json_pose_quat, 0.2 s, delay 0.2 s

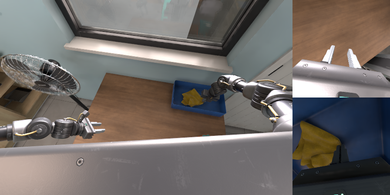R 514 -480 32, 11 -2 -99, -38 -93 -2, 2. L 311 259 146, 21 -52 -83, -80 -58 16, 41. Base. Camera 115 -3 854, 48 -3 -88, -6 -100 0
{"right": {"position": [0.514, -0.480, 0.032], "rotation": [0.001, 0.980, -0.193, 0.054], "gripper": 0.002}, "left": {"position": [0.311, 0.259, 0.146], "rotation": [0.197, 0.862, -0.414, 0.216], "gripper": 0.041}, "base": [0.000, 0.000, 0.000]}

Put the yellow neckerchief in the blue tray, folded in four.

{"right": {"position": [0.513, -0.483, 0.031], "rotation": [0.001, 0.979, -0.197, 0.054], "gripper": 0.001}}
